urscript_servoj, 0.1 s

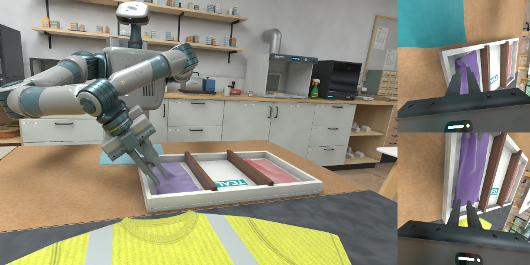R joints 71 34 -65 75 -85 72 -133, 752 -141 62, 13 57 -81, 18 79 58, 18. L joints 100 -21 -117 65 98 -100 69, 580 -102 62, 13 57 -81, 18 79 58, 18. Torso joints 588. Base. Camera 1335 -382 343, -83 51 -23, 51 86 6
servoj([1.2403, 0.6001, -1.1423, 1.3132, -1.4876, 1.2492, -2.3213]) # right
rq_move(220) # right
servoj([1.7373, -0.3686, -2.0343, 1.1415, 1.7171, -1.7534, 1.2001]) # left
rq_move(220) # left
set_torso([0.588])
set_base([0.000, 0.000, 0.0000])

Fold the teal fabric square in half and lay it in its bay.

servoj([1.2897, 0.6349, -1.1623, 1.4045, -1.5033, 1.3103, -2.2283]) # right
servoj([1.7916, -0.3316, -1.9762, 1.2385, 1.7604, -1.7423, 1.2423]) # left
set_base([0.000, 0.000, 0.0004])
